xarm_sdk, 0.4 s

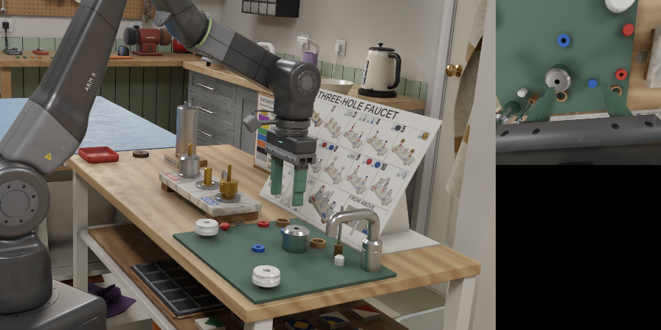R 514 -266 108, 0 0 -100, 46 89 0, 67. Base. Camera -631 -896 495, 82 52 -25, 55 -84 6
arm.set_servo_cartesian([513.8, -265.8, 107.7, 179.9, -0.1, 152.8])
arm.set_gripper_position(520)
base.move(0.0, 0.0, 0.0)

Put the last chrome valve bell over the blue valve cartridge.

arm.set_servo_cartesian([496.7, -304.2, 76.6, 180.2, 0.1, 152.7])
base.move(-0.1, -0.1, 0.0)
